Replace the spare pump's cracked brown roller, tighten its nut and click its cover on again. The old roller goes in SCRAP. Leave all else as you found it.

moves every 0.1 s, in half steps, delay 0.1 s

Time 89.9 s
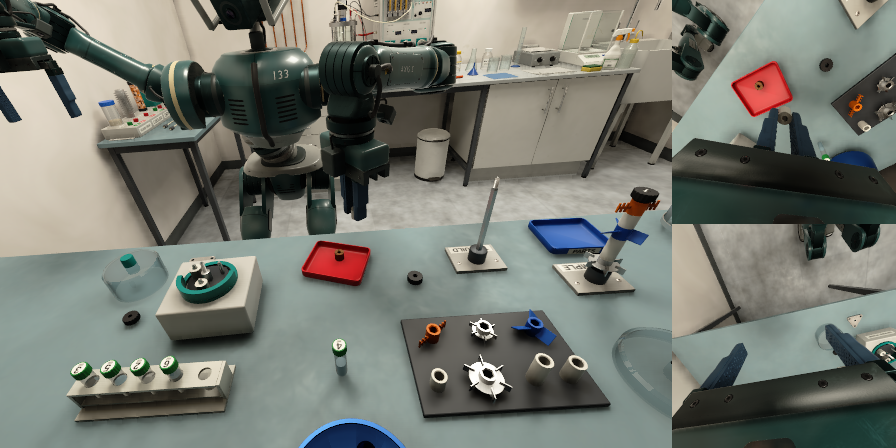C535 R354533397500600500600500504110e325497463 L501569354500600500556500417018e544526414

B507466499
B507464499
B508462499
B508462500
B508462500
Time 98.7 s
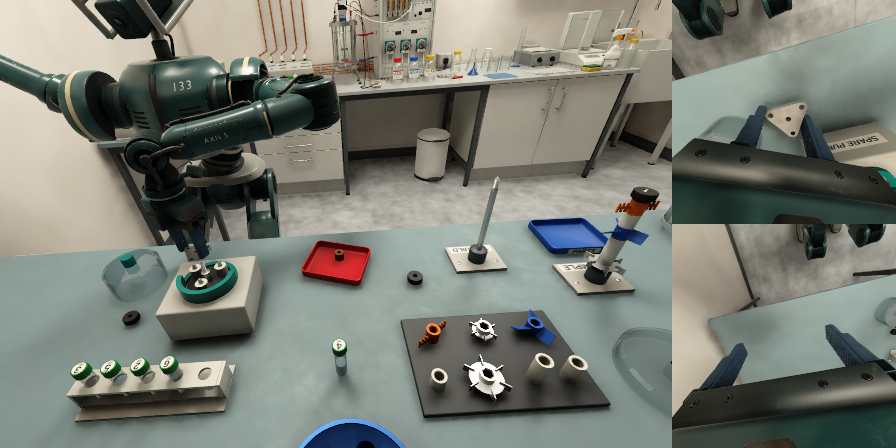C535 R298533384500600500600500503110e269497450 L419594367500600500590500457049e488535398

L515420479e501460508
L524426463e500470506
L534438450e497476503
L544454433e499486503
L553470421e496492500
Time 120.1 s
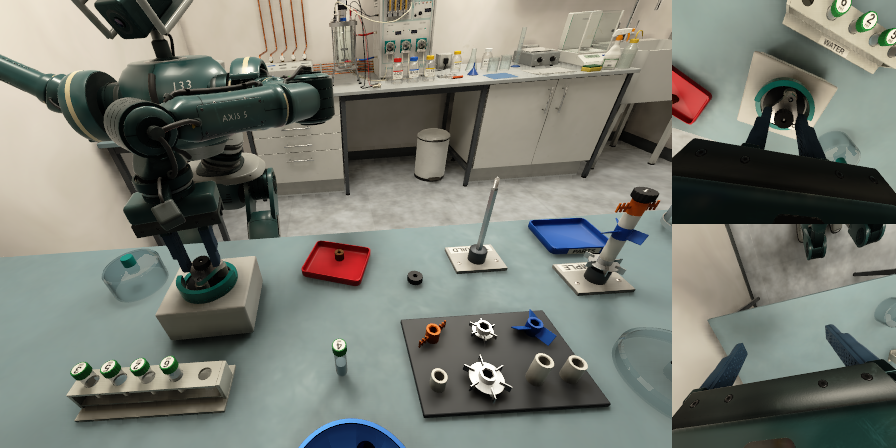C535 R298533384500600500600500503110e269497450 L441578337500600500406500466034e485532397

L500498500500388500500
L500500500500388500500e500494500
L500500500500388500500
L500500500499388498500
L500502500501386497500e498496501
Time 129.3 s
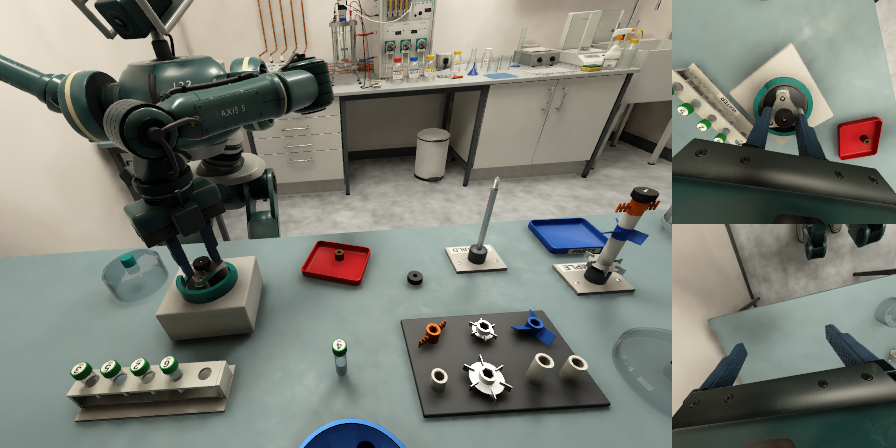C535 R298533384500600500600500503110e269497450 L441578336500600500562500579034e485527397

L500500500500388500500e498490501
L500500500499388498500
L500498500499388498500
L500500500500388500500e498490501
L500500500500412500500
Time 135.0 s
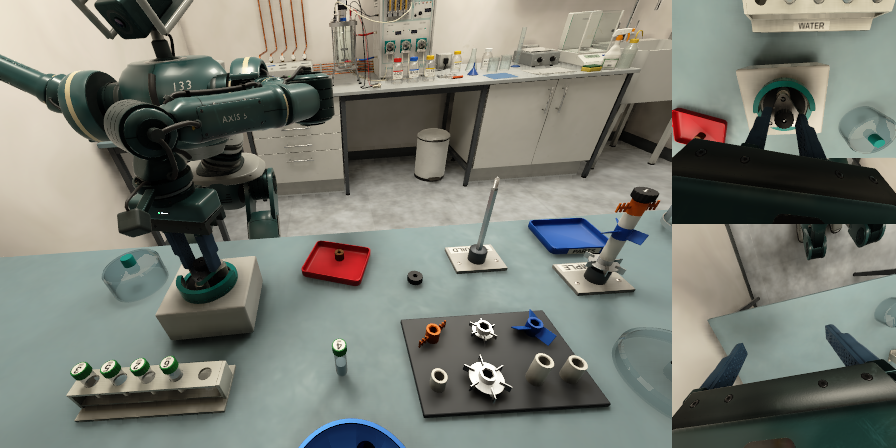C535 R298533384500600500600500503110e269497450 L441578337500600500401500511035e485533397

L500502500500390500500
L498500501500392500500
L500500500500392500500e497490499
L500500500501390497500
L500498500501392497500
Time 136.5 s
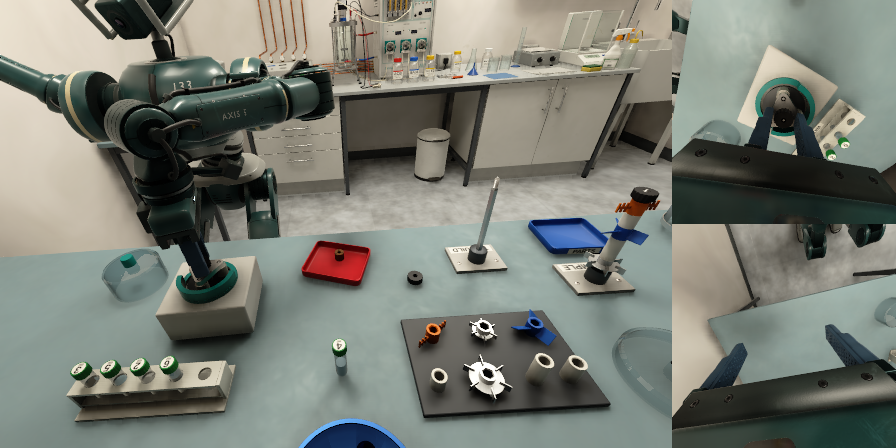C535 R298533384500600500600500503110e269497450 L441579337500600500534500406026e485530397

hold
hold
hold
L500500500500524500500
L500502500500564500500
L499502498500592500500
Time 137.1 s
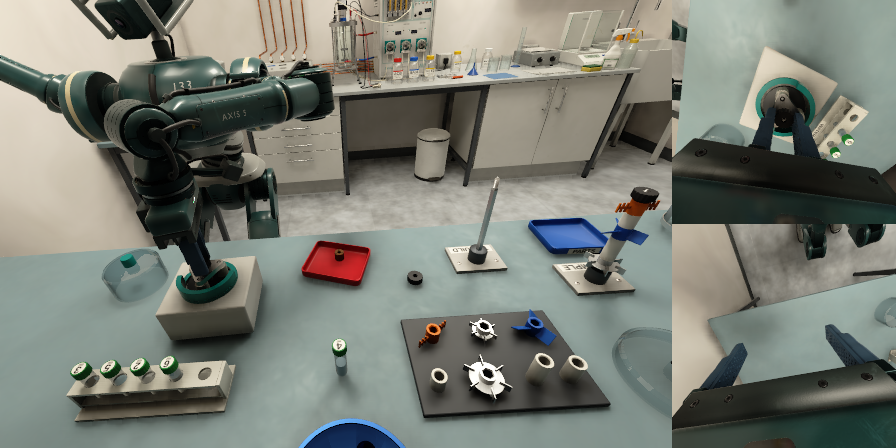C535 R298533384500600500600500503110e269497450 L441579337500600500521500402025e485531397

L499502498500600500500e501500502
L500502500501600502500
L500502500501600502500
L500502500501600502500
L499502498499602503500e499500498
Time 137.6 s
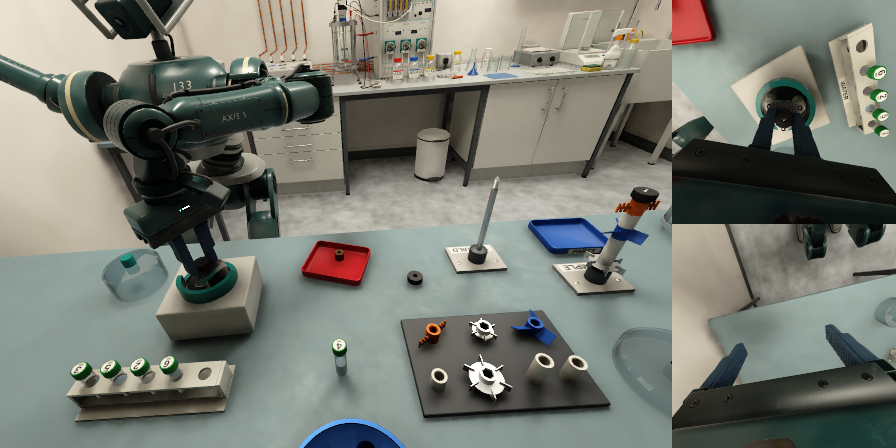C535 R298533384500600500600500503110e269497450 L441579337500600500434500425025e485532397

L499502498499594503500
L499502498499584503500
L499502498501578502500
L499502498501576502500
L500502500501578502500e503500503
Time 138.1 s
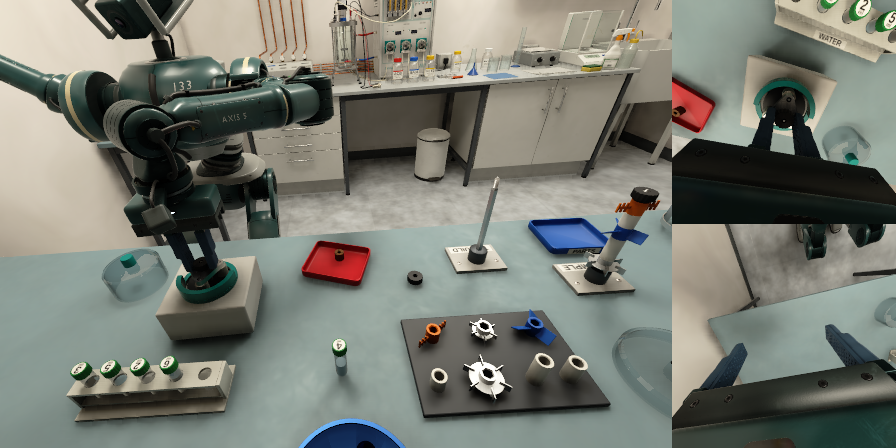C535 R298533384500600500600500503110e269497450 L441579337500600500400500495026e485533397

L501502502498578501500
L500502500500560500500
L500502500500530500500
L500502500500512500500
hold
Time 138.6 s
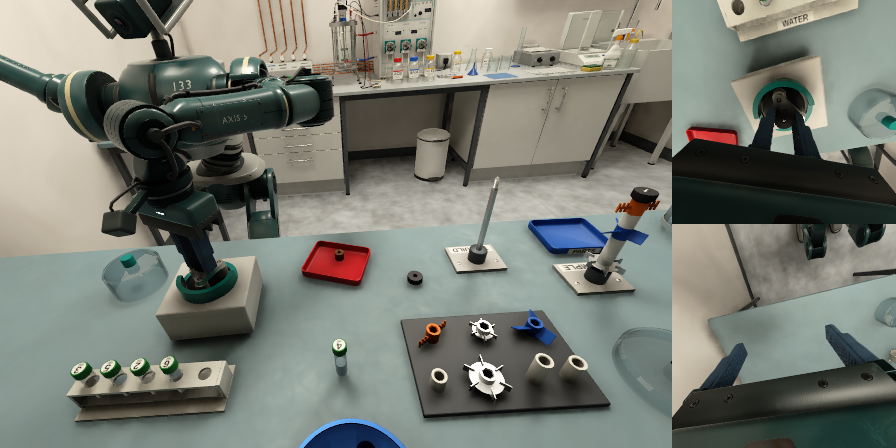C535 R298533384500600500600500503110e269497450 L441579337500600500409500541025e485533397

hold
L500502500500504500513
hold
hold
hold
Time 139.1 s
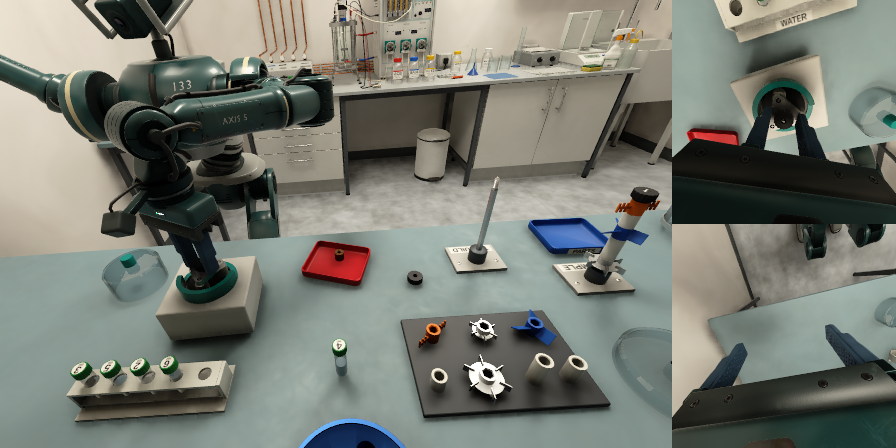C535 R298533384500600500600500503110e269497450 L441579337500600500410500543038e485533397

hold
hold
L500480500500496500500
L498464501500492500500
L487466505500492500500
L472480511500492500500
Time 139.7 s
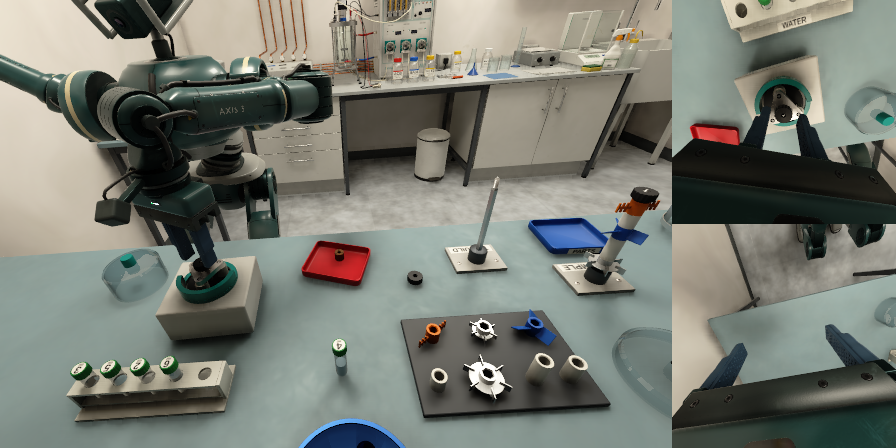C535 R298533384500600500600500503110e269497450 L441574337500600500408500540038e485532397

L450490520500490500500
L432496529500486500503e477486490
L415500536500484500500
L408500539500482500500
L402500541500482500500
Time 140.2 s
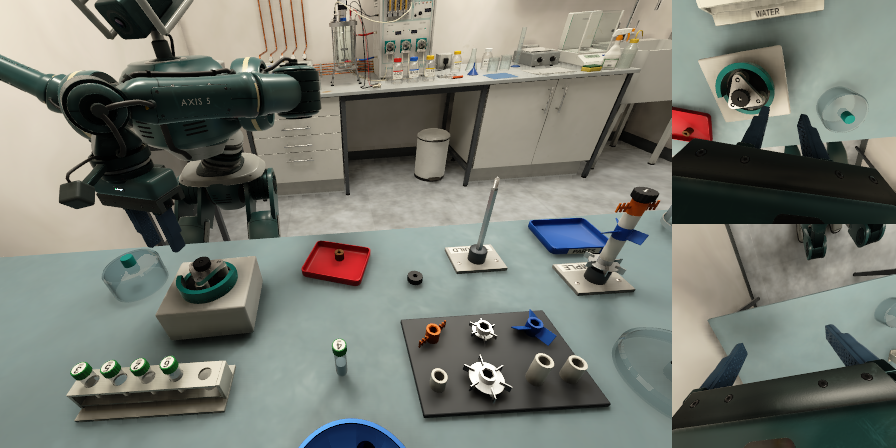C535 R298533384500600500600500503110e269497450 L423572344500600500404500529041e480529394

L404500540500482500500
L408500539500482500500e446492483
L415502536501482502500e447488486
L434512528501484502500
L455524518500488500500
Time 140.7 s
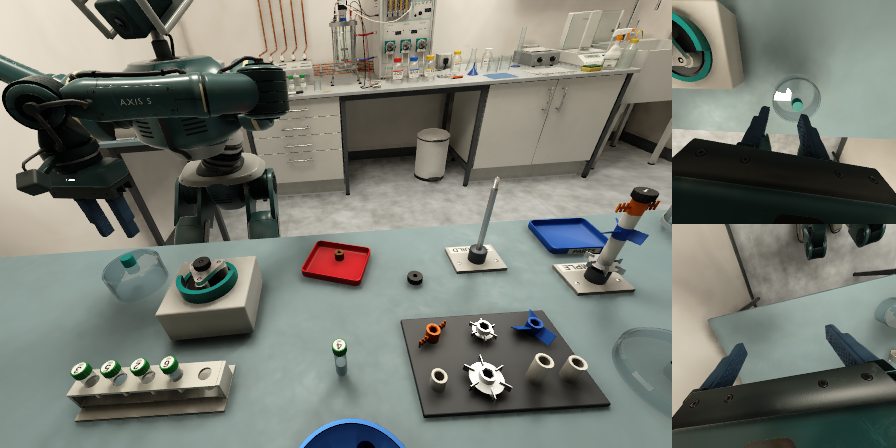C535 R298533384500600500600500503110e269497450 L399573354500600500401500512041e466527389

L476532510500490500500
L489536504500492500500
L496524501
hold
hold
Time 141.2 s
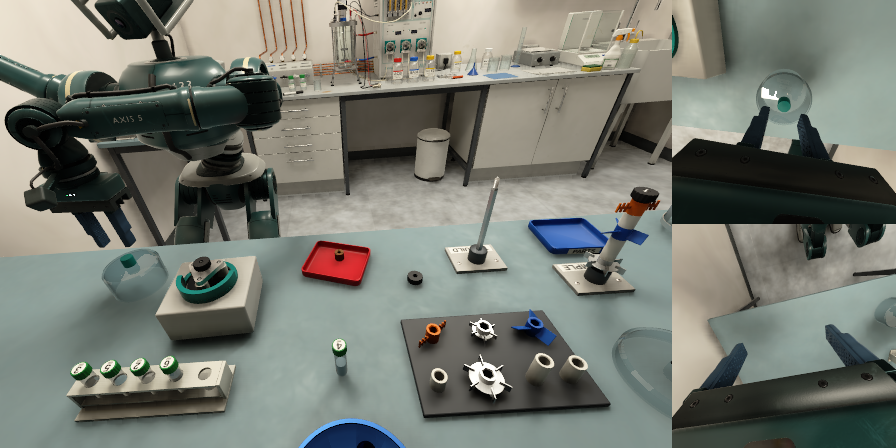C535 R298533384500600500600500503110e269497450 L394580356500600500400500505041e461530388

hold
L502500499
hold
L502500499
L502500499
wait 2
L500516500500498500497
L500534500
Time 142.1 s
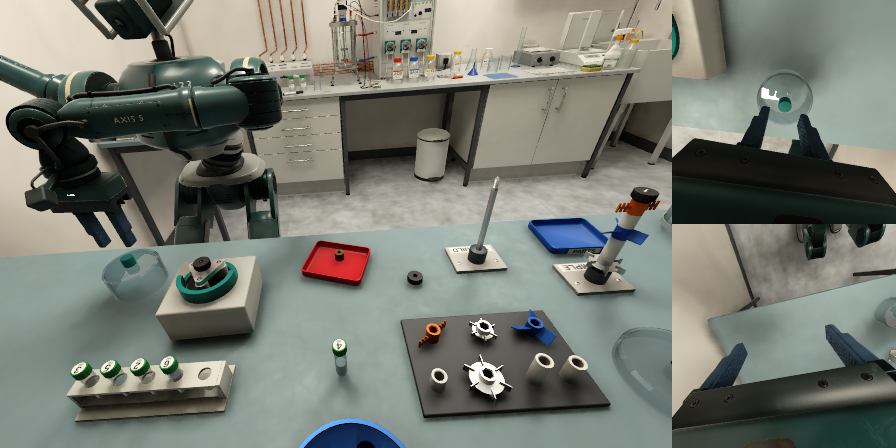C535 R298533384500600500600500503110e269497450 L394580356500600500400500505041e462530388

L500540500
L500538500
L500534500
L500526500
L498516501
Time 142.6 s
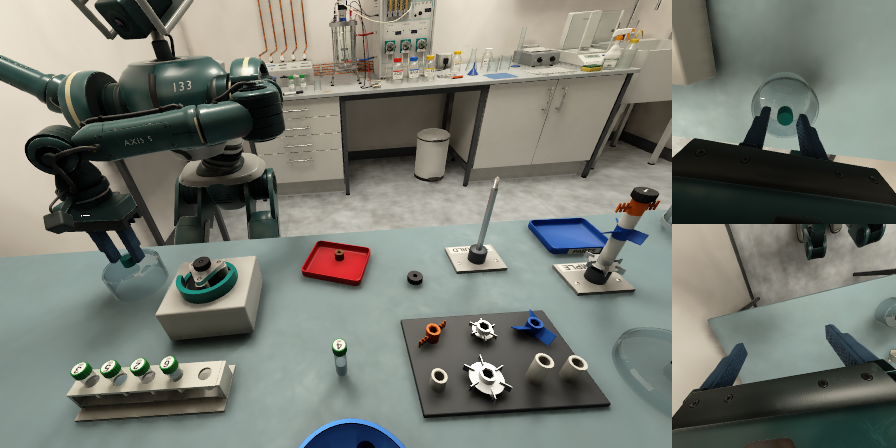C535 R298533384500600500600500503110e269497450 L394590356500600500400500504038e462536387

L500504500
hold
L500498500500500500475
L500500500
hold
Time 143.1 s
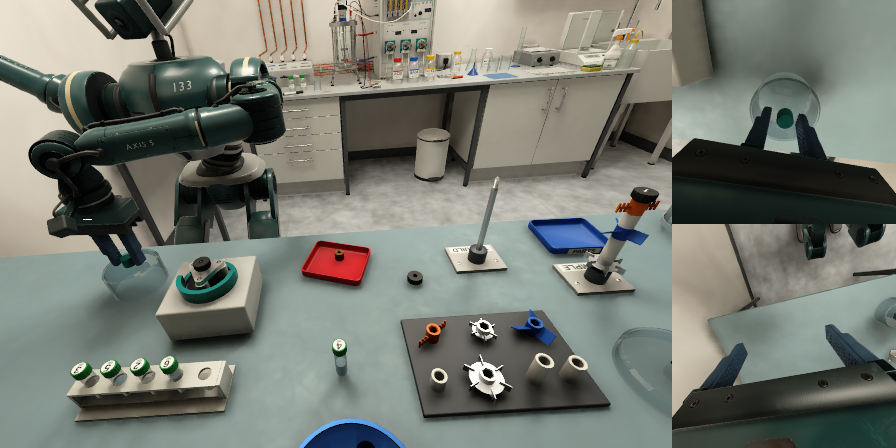C535 R298533384500600500600500503110e269497450 L394591356500600500400500504031e462537387

hold
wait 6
L498500501
hold
hold
hold
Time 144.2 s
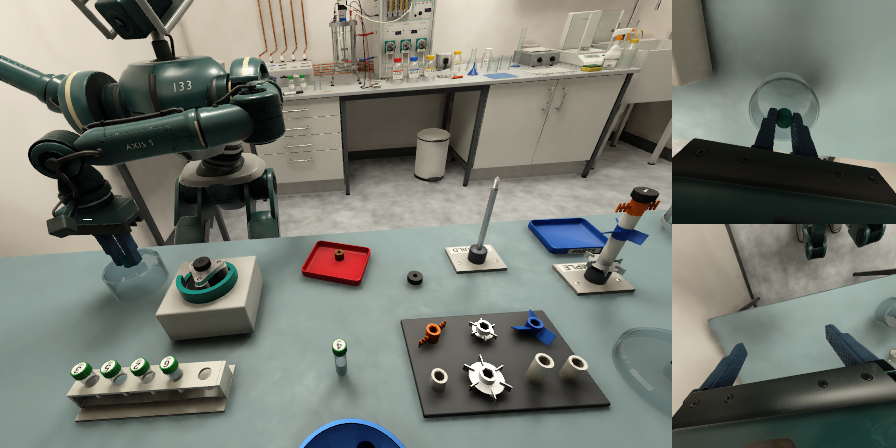C535 R298533384500600500600500503110e269497450 L394591356500600500400500504021e462537387

L500484500502490499500e498486501
L500464500502480499500e499474503
L499440498500470500500
L501426497500462500500
L507420497500454500500
L515422494500450500500
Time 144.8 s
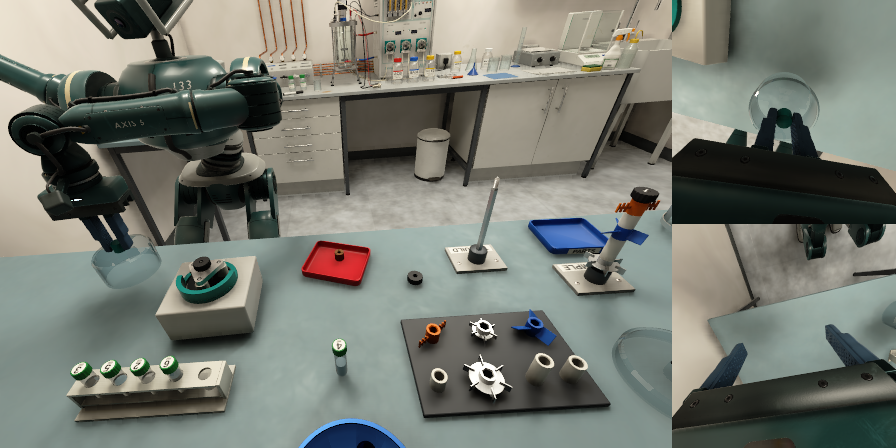C535 R298533384500600500600500503110e269497450 L394580356500600500402500483021e461530388

L527428487499446498500e509458512
L540438482499444498500e519462514
L557450475500442500500e529474514
L572464469500440500500e538484515
L585482464500440500500e545492517
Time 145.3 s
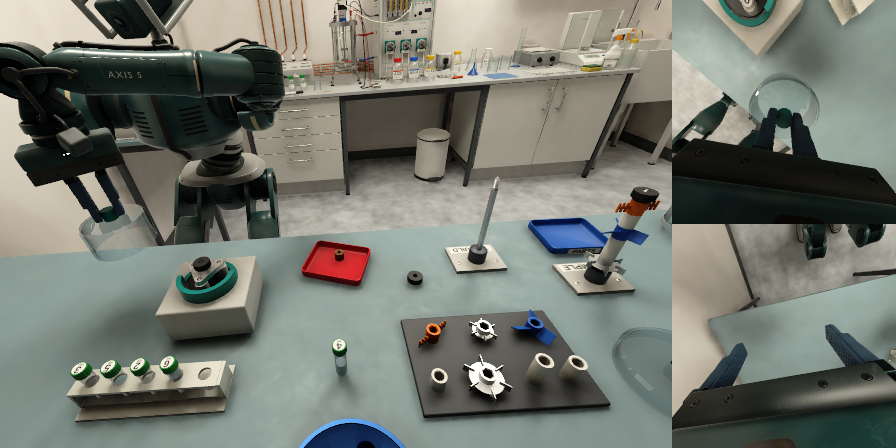C535 R298533384500600500600500503110e269497450 L403561352500600500423500436021e466520391

L593494463500444500500e547498516
L595498462499446498500e545504517
L592500461499448498500e538504515
L583500465500452500500e531502513
L574500469500458500500e524500512
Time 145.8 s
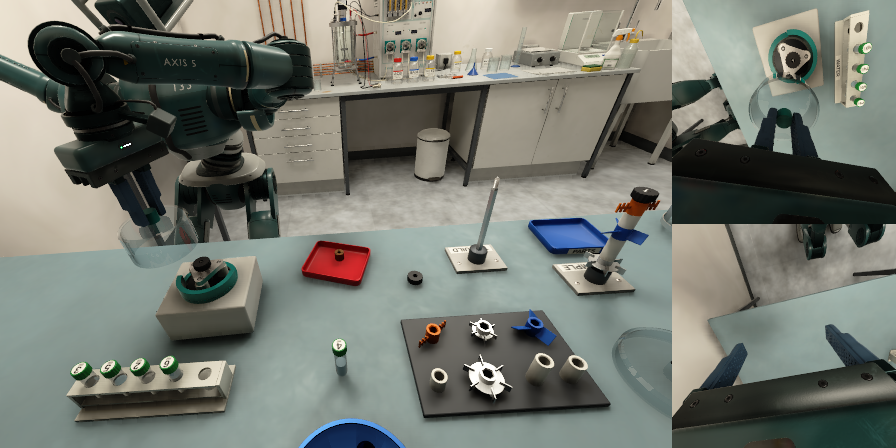C535 R298533384500600500600500503110e269497450 L428559342500600500466500406021e478520396

L558500477499468498500
L537500485499478498500
L519500493
L506500498500498500500
hold
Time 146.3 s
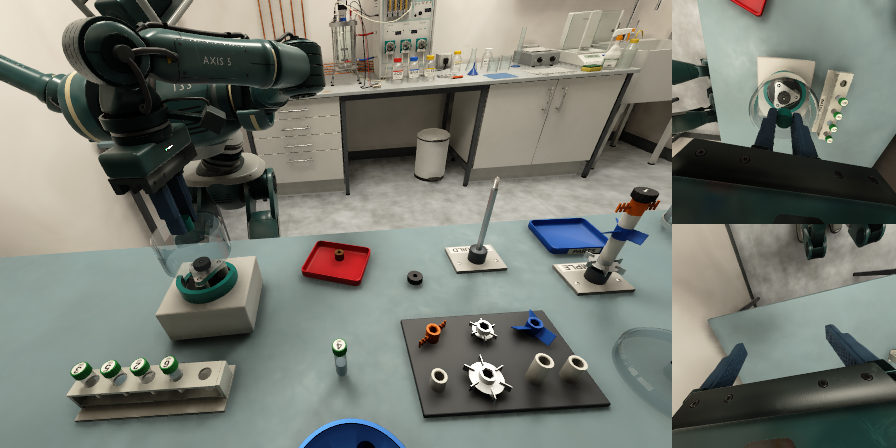C535 R298533384500600500600500503110e269497450 L441559337500600500492500400021e482520398

hold
L498514501
L496530501
L496536501
L499534503
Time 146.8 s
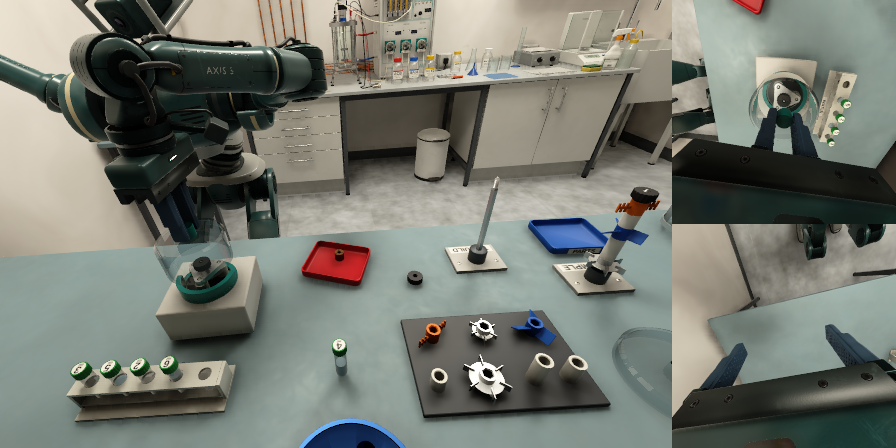C535 R298533384500600500600500503110e269497450 L441563337500600500492500400021e482522398

L501534502
L500534500
L500530500
L500524500
hold
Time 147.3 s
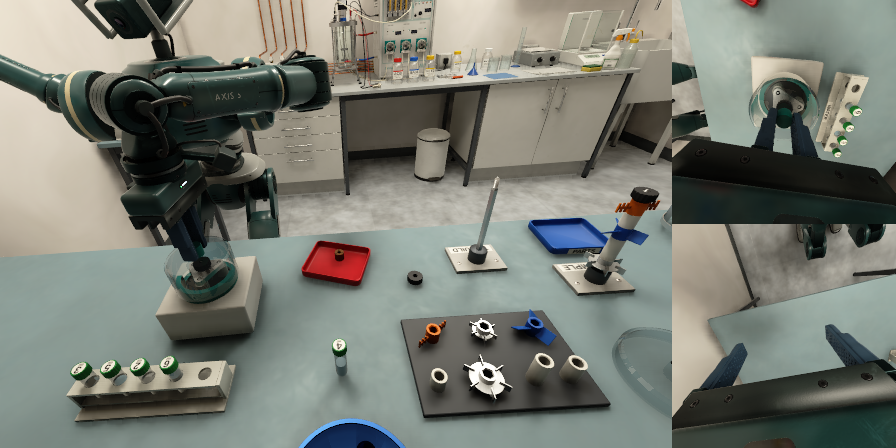C535 R298533384500600500600500503110e269497450 L441572337500600500492500400021e484527397

L500504500
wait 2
L500510500
L500518500
L500526500e499504498
L500534500
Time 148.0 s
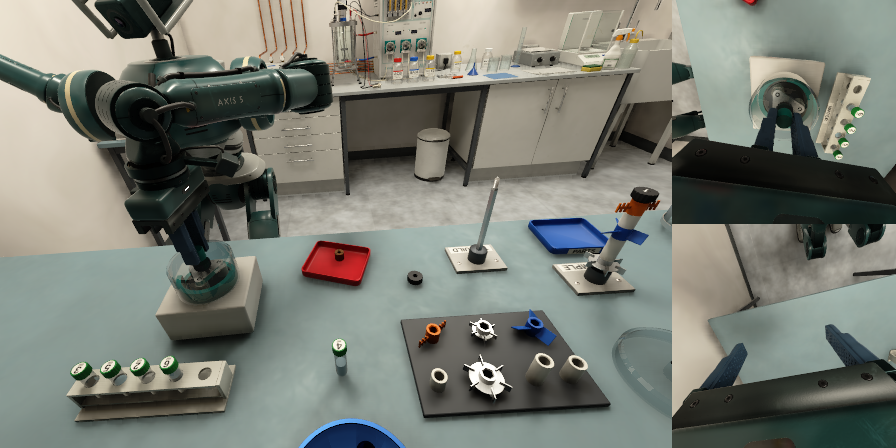C535 R298533384500600499600500503110e269497450 L441574337500600499492499400021e485528397

L499534503
hold
hold
L498524501
L498514501
L498504501
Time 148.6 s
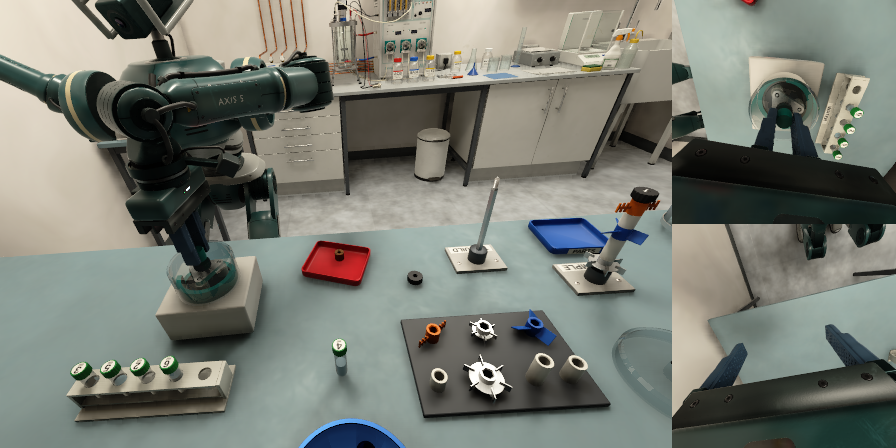C535 R298533384500600499600500503110e269497450 L441574337500600499492499400021e485527398

L498496501
hold
L498494501
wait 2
L498494501502500499524
hold
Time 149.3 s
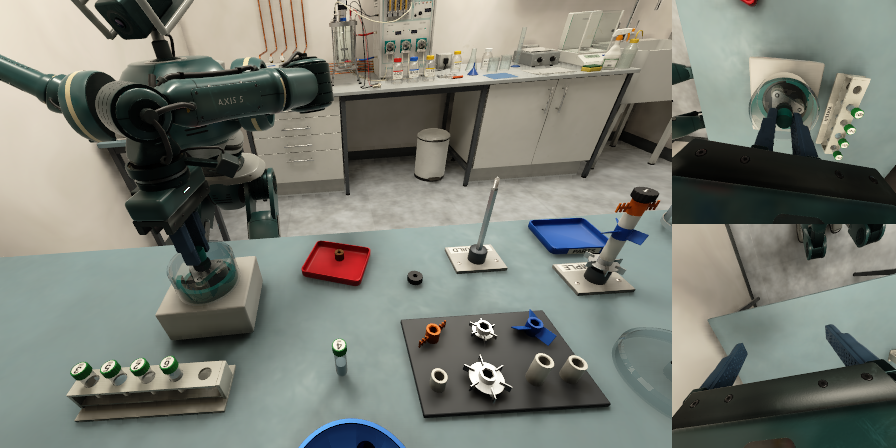C535 R298533384500600500600500503110e269497450 L441574337500600499492499400021e485527398

hold
hold
hold
hold
L500492500
L500472500
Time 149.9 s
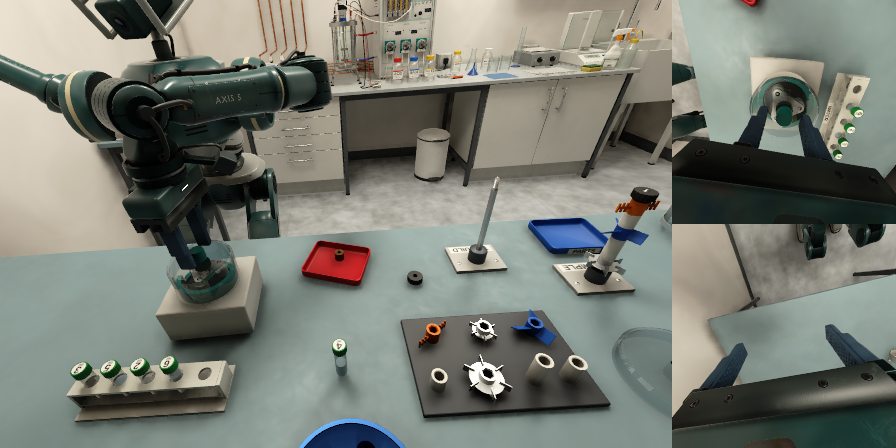C535 R298533384500600500600500503110e269497450 L441573337500600500492500400045e484527397

L499448503
L500430504
L499432513500500500511e497466508
L499448530e510470515
L499464552500500500522e529482523
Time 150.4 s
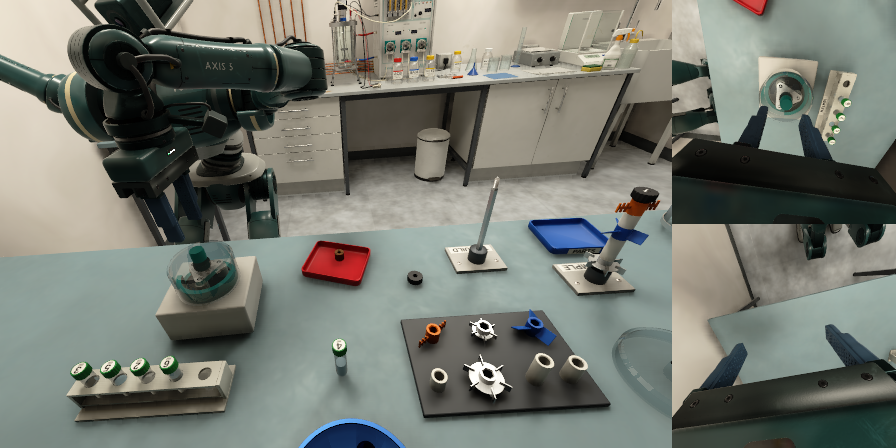C535 R298533384500600500600500503110e269497450 L441559338500600500492500400048e483521398

L498480572e542492531
L499488574e543494532
L500492560
L498496538
hold
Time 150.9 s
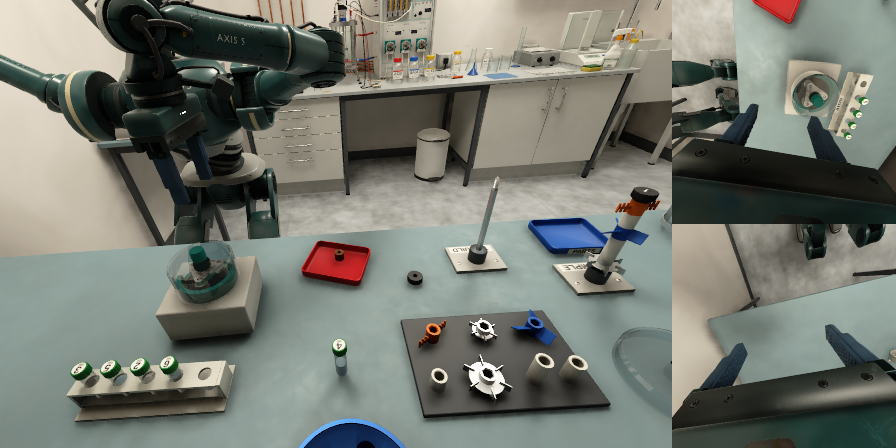C535 R298533384500600500600500503110e269497450 L440553355500600499492499400070e492518406

L499500503
L500500500
hold
hold
hold
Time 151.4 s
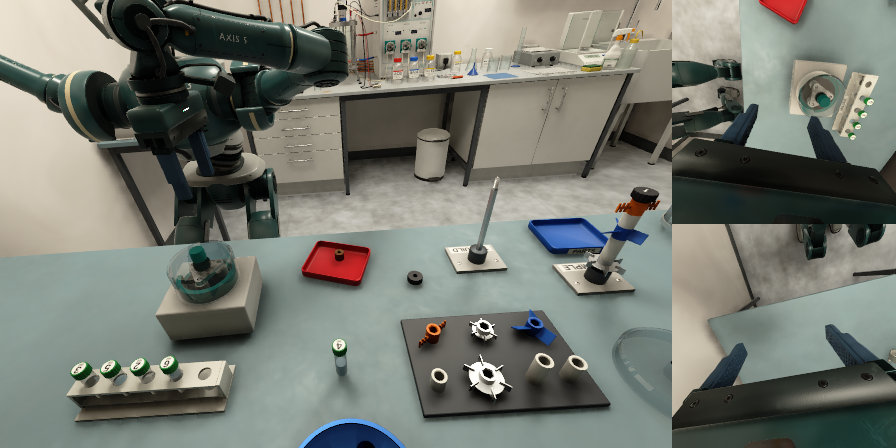C535 R298533384500600500600500503110e269497450 L440553357500600500492500400070e493518406

hold
hold
hold
hold
hold
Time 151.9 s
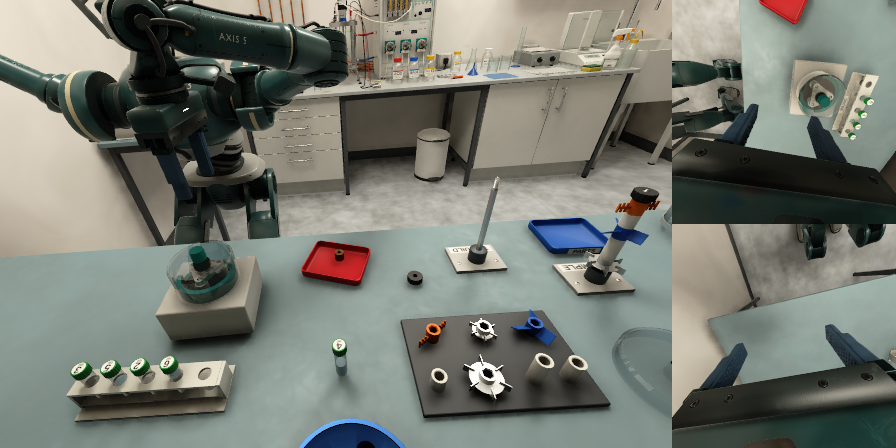C535 R298533384500600500600500503110e269497450 L440553357500600500492500400070e493518406

done
